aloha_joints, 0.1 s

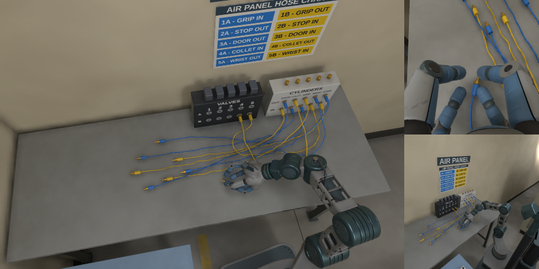R joints 55 -54 -1 120 -51 29 105, 503 89 67, 28 68 -68, 47 -72 -52, 32, tips 0 -26 157, 25 0 158, 0 26 158, -26 0 158. Torso joints 381. Base. Camera 176 332 1226, 43 -16 -89, -33 -94 1
[0.968, -0.937, -0.026, 2.087, -0.893, 0.500, 1.828, 0.20, 0.000, -0.026, 0.157, 0.025, 0.000, 0.158, 0.000, 0.026, 0.158, -0.026, 0.000, 0.158, 0.381, 0.000, 0.000, 0.000]

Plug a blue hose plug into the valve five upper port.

[0.965, -1.000, -0.104, 2.180, -0.747, 0.421, 1.887, 0.20, 0.000, -0.025, 0.157, 0.025, 0.000, 0.158, 0.000, 0.026, 0.158, -0.026, 0.000, 0.158, 0.380, 0.000, 0.000, 0.000]
